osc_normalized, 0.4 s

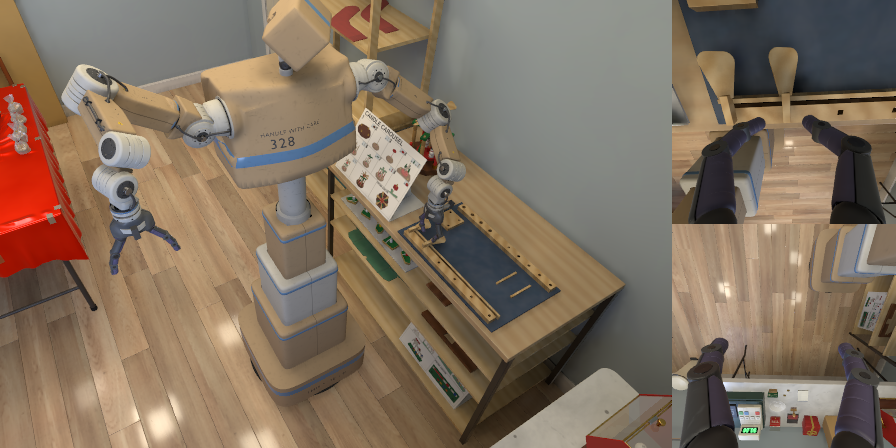R 287 -521 525, 0 0 -100, 0 100 0, 126, tips 0 -74 146, 0 74 147. L 271 430 89, 0 0 -100, 100 0 0, 43, tips 0 30 146, 0 -30 147. Base. Camera 1152 -520 1417, -59 36 -72, 51 86 2

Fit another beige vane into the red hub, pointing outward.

[0.000, 0.000, 0.000, 0.000, 0.000, 0.000, -1.00, 0.000, 0.000, 0.000, 0.000, 0.000, 0.000, 0.009, 0.001, -0.012, 0.000, 0.000, 0.000, 0.32, 0.000, 0.000, 0.000, 0.000, 0.000, 0.000, 0.000, 0.000, 0.000]
